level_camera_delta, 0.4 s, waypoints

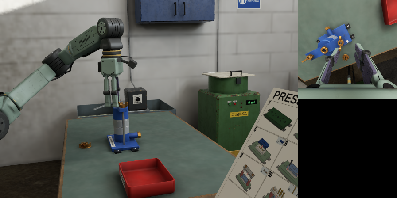R -126 190 1026, 0 100 0, -21 1 -98, 44. Base. Camera 370, -1 18 98, 100 3 0

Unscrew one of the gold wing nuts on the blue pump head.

R506500467500525500500 B500500500
